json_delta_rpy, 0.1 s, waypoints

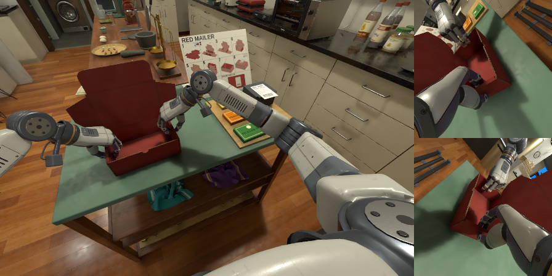R 598 -100 851, 17 7 -98, 12 99 9, 14, tips 13 32 124, 23 60 124, 6 62 123, -10 44 55, -22 42 51. L 589 130 825, 15 6 -99, -17 99 4, 5, tips 15 -38 123, 23 -58 125, 6 -59 125, -10 -43 56, -22 -42 51. Base. Camera 123 -33 1287, 63 -28 -72, -40 -91 0

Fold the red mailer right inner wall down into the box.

{"right": {"position": {"x": -1.9, "y": -11.4, "z": 39.0}, "rotation": {"roll": 0.4, "pitch": 0.3, "yaw": 0.0}, "grip": 0.63, "thumb": {"thumb_x": 1.0, "thumb_y": -27.0, "thumb_z": 1.0}, "index": {"index_x": 1.0, "index_y": 28.0, "index_z": 2.0}, "middle": {"middle_x": 0.0, "middle_y": 25.0, "middle_z": 2.0}, "ring": {"ring_x": 0.0, "ring_y": -3.0, "ring_z": 4.0}, "little": {"little_x": 1.0, "little_y": -2.0, "little_z": 5.0}}, "left": {"position": {"x": -0.3, "y": -0.2, "z": -4.2}, "rotation": {"roll": 0.1, "pitch": 0.2, "yaw": 0.0}, "grip": 0.01, "thumb": {"thumb_x": 2.4, "thumb_y": -14.0, "thumb_z": -4.9}, "index": {"index_x": -0.4, "index_y": 3.4, "index_z": -0.9}, "middle": {"middle_x": -0.6, "middle_y": 5.2, "middle_z": -2.5}, "ring": {"ring_x": -0.2, "ring_y": 0.3, "ring_z": 0.6}, "little": {"little_x": 0.1, "little_y": 0.0, "little_z": -0.5}}, "base": {"forward": 0.0, "left": 0.4, "turn_left": 0.0}}
